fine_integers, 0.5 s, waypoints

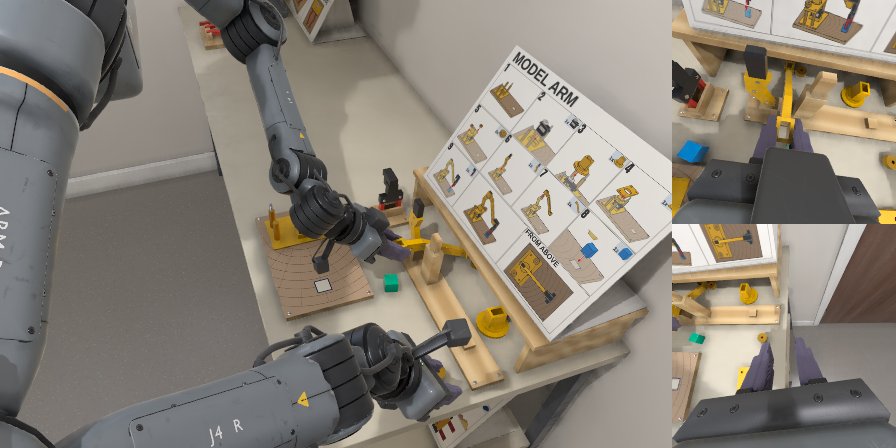R 375 -406 156, 63 12 -77, 19 -98 0, 32. L 447 -103 77, 75 0 -67, 0 -100 0, 22. Base. Camera 140 -680 793, 21 67 -71, 95 -30 1
37550,-40627,15564,-28803,-2770,-10407,3201,44665,-10298,7670,-28646,18,-12823,2210,0,0,0

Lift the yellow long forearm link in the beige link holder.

37542,-40670,15585,-28805,-2772,-10407,3201,44974,-10203,7648,-29007,1658,-13077,24,4,8,-1
